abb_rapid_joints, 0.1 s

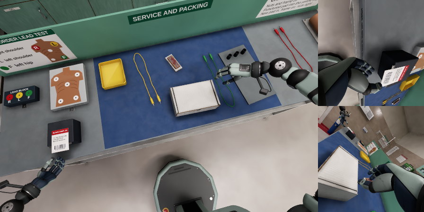R joints 121 41 18 74 -30 -40 -70, 599 -238 149, 16 33 -93, 43 82 37, 27, tips 31 29 104, 21 72 106, 5 65 108, -8 32 61. L joints 146 80 -24 63 -31 -55 92, 437 573 73, 79 -61 0, 0 0 100, 34, tips 12 -16 104, 17 -63 105, 3 -62 105, -10 -63 102. Torso joints 742. Base. Camera 350 111 779, 29 -5 -95, -24 -97 -2
T_ROB_R: MoveAbsJ [120.6,41.4,18.1,74.4,-30.2,-40.4,-69.8], vmax, fine, tool0;
T_ROB_R: g_MoveTo 26.9;
T_ROB_R: Set_thumb [30.7,28.8,103.9];
T_ROB_R: Set_index [21.0,71.9,106.0];
T_ROB_R: Set_middle [5.4,64.5,107.9];
T_ROB_R: Set_ring [-8.1,32.3,60.9];
T_ROB_L: MoveAbsJ [146.1,80.2,-23.9,62.8,-30.6,-55.2,92.0], vmax, fine, tool0;
T_ROB_L: g_MoveTo 33.9;
T_ROB_L: Set_thumb [12.3,-16.0,104.1];
T_ROB_L: Set_index [17.3,-62.7,104.9];
T_ROB_L: Set_middle [3.1,-62.3,104.9];
T_ROB_L: Set_ring [-10.0,-62.7,102.3];
Set_torso [742.4];
Set_base [0.0,0.0,0.0];

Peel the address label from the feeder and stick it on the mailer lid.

T_ROB_R: g_MoveTo 29.3;
T_ROB_R: Set_thumb [55.7,77.8,69.9];
T_ROB_R: Set_index [22.0,115.9,86.0];
T_ROB_R: Set_middle [3.4,121.5,92.9];
T_ROB_R: Set_ring [-14.1,103.3,95.8];
T_ROB_L: g_MoveTo 34.1;
T_ROB_L: Set_thumb [12.2,-16.0,104.1];
T_ROB_L: Set_index [17.3,-62.8,104.9];
T_ROB_L: Set_middle [3.3,-62.9,104.7];
T_ROB_L: Set_ring [-10.1,-62.5,102.3];
Set_base [0.0,0.2,0.0];
